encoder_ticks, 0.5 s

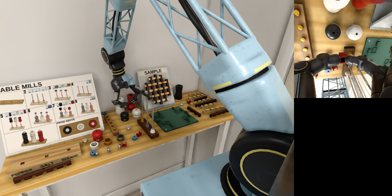R joints -27 37 -18 102 -2 46 97, 706 101 113, -1 -22 -98, 11 -97 21, 9, tips 0 -17 157, 30 113 166, 0 15 160, -30 114 166. Torso joints 524. Base. Camera -73 313 547, 83 -34 -44, -38 -93 -1
1737,2468,1843,3208,2027,2570,3156,9,0,-17,157,30,113,166,0,15,160,-30,114,166,524,0,0,2048

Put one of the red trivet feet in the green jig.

1746,2375,1818,3203,2009,2666,3124,0,0,-13,155,30,114,166,0,8,156,-30,114,166,524,0,0,2048
